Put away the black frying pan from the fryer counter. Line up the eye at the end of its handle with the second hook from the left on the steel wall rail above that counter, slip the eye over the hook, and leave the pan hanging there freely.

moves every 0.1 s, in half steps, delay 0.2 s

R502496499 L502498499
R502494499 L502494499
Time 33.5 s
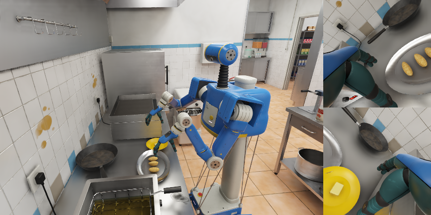C521 R484653554500600500403500476096t515488623i521606624m504606625e541644626 L503653461500600500597500524096t515512623i521394624m504394625e574671464

R502486499e500490500 L502488499e500490500
R502476499e500478500 L502476499e500478500
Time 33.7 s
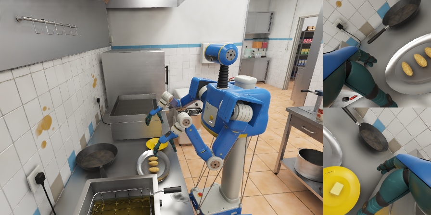C521 R484653554500600500403500476096t515488623i521606624m504606625e541644626 L503653461500600500597500524096t515512623i521394624m504394625e574671464

R502462499e500464500 L502464499e502464501
R502454499e500458500 L502454499e500456500
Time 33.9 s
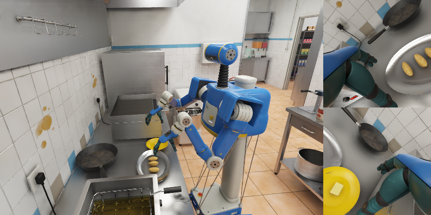C521 R484652554500600500403500476096t515488623i521606624m504606625e540643626 L503651461500600500597500524096t515512623i521394624m504394625e573670464

R502444499e496450499 L502444499e496450501
R502438499e494448498 L502440499e491448503
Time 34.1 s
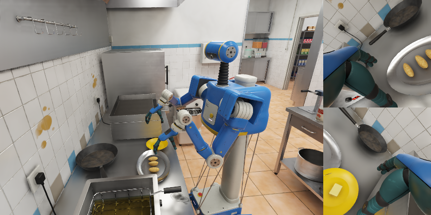C521 R484648554500600500403500476096t515488623i521606624m504606625e540640626 L503648461500600500597500524096t515512623i521394624m504394625e573667464

R502440499e494448498 L502440499e491448516
R502446499e498452499 L502448499e496452507
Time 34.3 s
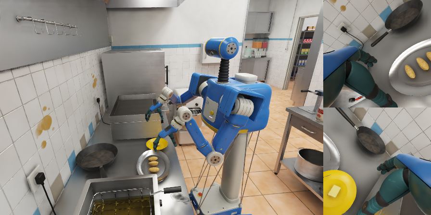C521 R484643554500600500403500476096t515488623i521606624m504606625e540635626 L503642461500600500597500524096t515512623i521394624m504394625e573662464

R502450499e498452499 L502450499e498452506
R502450499e498454499 L502450499e498454506
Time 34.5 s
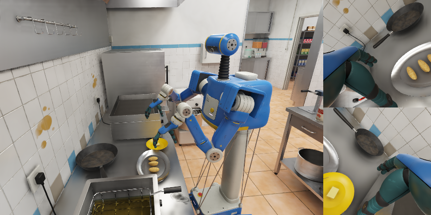C521 R484637554500600500403500476096t515488623i521606624m504606625e540630626 L503637461500600500597500524096t515512623i521394624m504394625e572657465

R503452497e500454500 L502452499e501454496
R502452499e500454500 L502452499e501454498
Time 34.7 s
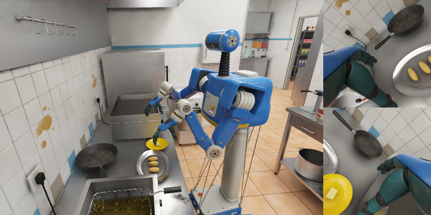C521 R484632554500600500403500476096t515488623i521606624m504606625e540626626 L503632461500600500597500524096t515512623i521394624m504394625e572653466

R502452499e502454501 L503454497e503454490
R502450499e500454500 L502452499e501454498
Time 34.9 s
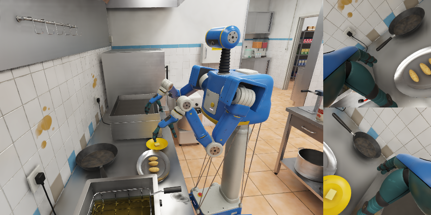C521 R484628554500600500403500476096t515488623i521606624m504606625e539621626 L503628461500600500597500524096t515512623i521394624m504394625e572648466

R504450499e498454499 L502450499e499454504
R505450497e498454499 L502450499e498452514
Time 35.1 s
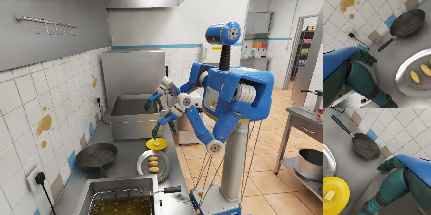C521 R484624554500600500403500476096t515488623i521606624m504606625e540617626 L503623461500600500597500524096t515512623i521394624m504394625e572644466

R502450499e498452499 L502450499e498452506
R502452499e500454500 L504452499e502454494
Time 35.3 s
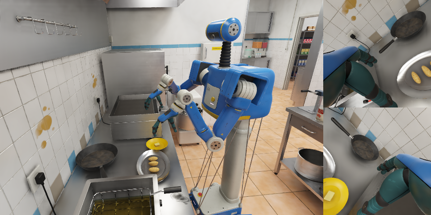C521 R484619554500600500403500476096t515488623i521606624m504606625e540612626 L502619461500600500597500524096t515512623i521394624m504394625e572639466

R502450499e500454500 L505452497e502454494
R503450497e500454500 L503452497e501454496
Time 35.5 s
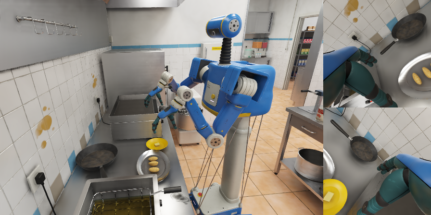C521 R484614554500600500403500476096t515488623i521606624m504606625e539608626 L502614461500600500597500524096t515512623i521394624m504394625e572634467

R503450497e498452499 L502450499e499452498
R502450499e500452500 L502448499e498452501
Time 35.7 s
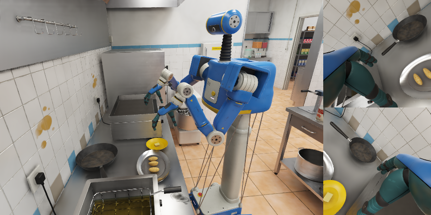C521 R484610554500600500403500476096t515488623i521606624m504606625e540603626 L503610461500600500597500524096t515512623i521394624m504394625e572630466

R502452499e502454501 L502452499e501454488
R502458499e506456502 L502460499e508456488
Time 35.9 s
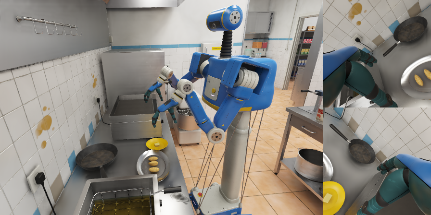C521 R484605554500600500403500476096t515488623i521606624m504606625e539598626 L503605461500600500597500524096t515512623i521394624m504394625e572625466

R502470499e506464502 L502472499e511466491
R502482499e504480501 L505484497e508480500
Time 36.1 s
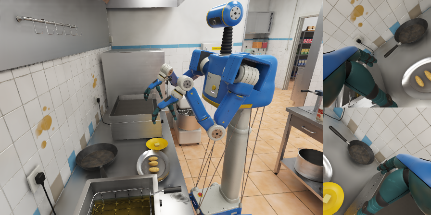C521 R484601554500600500403500476096t515488623i521606624m504606625e540594626 L503601461500600500597500524096t515512623i521394624m504394625e572621465

R504492499
hold
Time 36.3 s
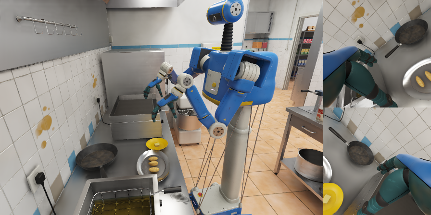C521 R484599554500600500403500476096t515488623i521606624m504606625e540590626 L503598461500600500597500524096t515512623i521394624m504394625e573617464

L501496498
hold
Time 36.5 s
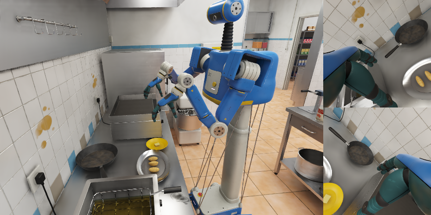C521 R485598554500600500403500476096t515488623i521606624m504606625e541589626 L503598461500600500597500524096t515512623i521394624m504394625e574616464

hold
B500500501
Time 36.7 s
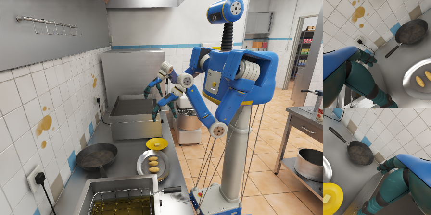C521 R484598554500600500403500476096t515488623i521606624m504606625e541589627 L503598461500600500597500524096t515512623i521394624m504394625e574616464

B500500506
B500500516
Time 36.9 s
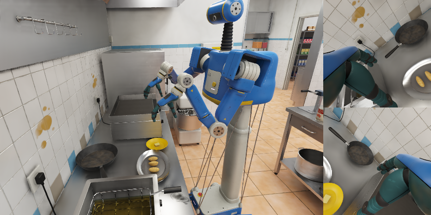C521 R484598554500600500403500476096t515488623i521606624m504606625e541589627 L503598461500600500597500524096t515512623i521394624m504394625e574616464

B500499528
B500499539
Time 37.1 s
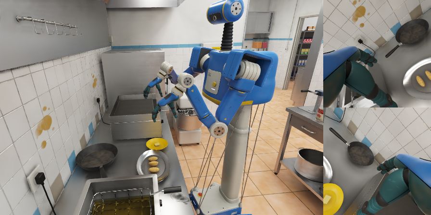C521 R484598553500600500403500475096t515488623i521606624m504606625e540589626 L503598460500600500597500525096t515512623i521394624m504394625e574616464

B500499548
B501499557
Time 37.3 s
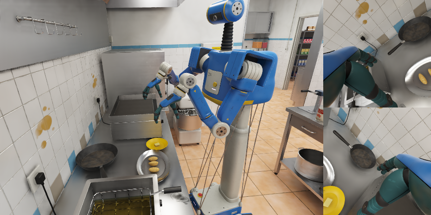C521 R483598548500600500404500470096t515488623i521606624m504606625e536589624 L506598455500600500596500529096t515512623i521394624m504394625e576616463

B501499565
B500499572
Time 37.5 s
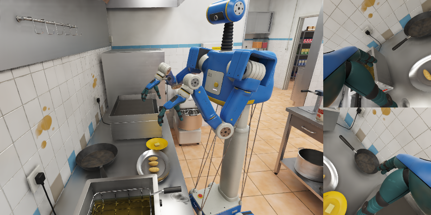C521 R481598538500600500407500463096t515488623i521606624m504606625e529589618 L512598448500600500593500537096t515512623i521394624m504394625e580616461

B500498577
B500498581
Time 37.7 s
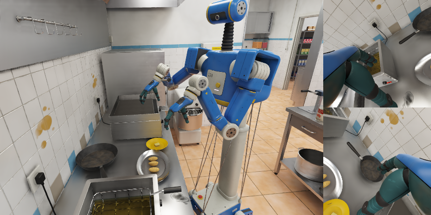C521 R480598526500600500411500454096t515488623i521606624m504606625e520589611 L519598439500600500589500545096t515512623i521394624m504394625e586616459

B501498583
B500499583
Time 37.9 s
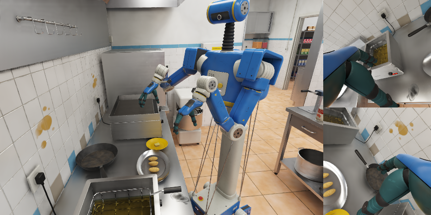C521 R480598511500600500417500445096t515488623i521606624m504606625e511589601 L529598429500600500583500555096t515512623i521394624m504394625e593616457

B500498581
B500499577
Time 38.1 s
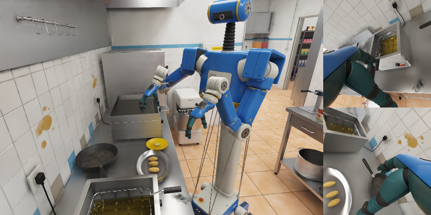C521 R482598497500600500424500435096t515488623i521606624m504606625e502589589 L541598421500600500576500565096t515512623i521394624m504394625e601616456

B501498571
B501499566
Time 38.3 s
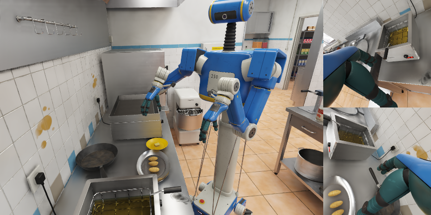C521 R486598482500600500432500426096t515488623i521606624m504606625e495589576 L553598414500600500568500574096t515512623i521394624m504394625e609616456

B500499558
B500499549
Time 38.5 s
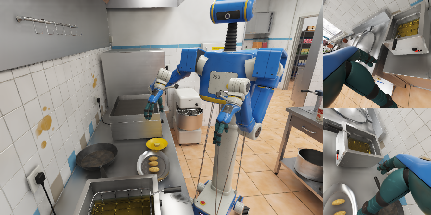C521 R491598470500600500440500420096t515488623i521606624m504606625e490589564 L565598409500600500560500580096t515512623i521394624m504394625e616616457

B500499539
B500499529
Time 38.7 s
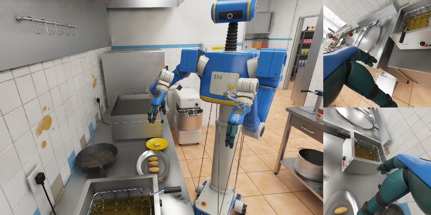C521 R495598461500600500447500415096t515488623i521606624m504606625e486589554 L574598406500600500553500585096t515512623i521394624m504394625e621616458

B500500518
B500499508
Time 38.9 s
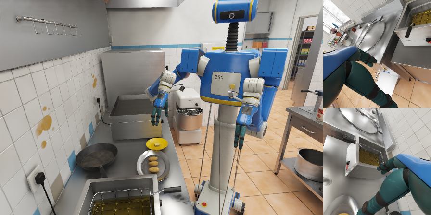C521 R499598455500600500452500413096t515488623i521606624m504606625e484589547 L580598405500600500549500587096t515512623i521394624m504394625e625616459

B501497510
B502492522
